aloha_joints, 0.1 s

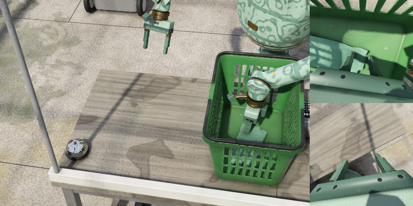R joints 81 42 -95 103 -137 68 20, 524 -151 123, 37 22 -90, 49 -87 -1, 79. L joints 84 57 -115 99 92 -60 11, 435 321 18, 9 -6 -99, -80 -60 -4, 41. Torso joints 402. Camera 1307 1166 1301, -36 -62 -70, -84 54 -5
[1.461, 1.000, -2.013, 1.733, 1.598, -1.053, 0.192, 0.37, 1.415, 0.741, -1.655, 1.797, -2.394, 1.187, 0.358, 0.72, 0.402]

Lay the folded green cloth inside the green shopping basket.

[1.455, 0.998, -2.013, 1.725, 1.596, -1.046, 0.185, 0.37, 1.416, 0.739, -1.655, 1.795, -2.393, 1.188, 0.357, 0.72, 0.401]
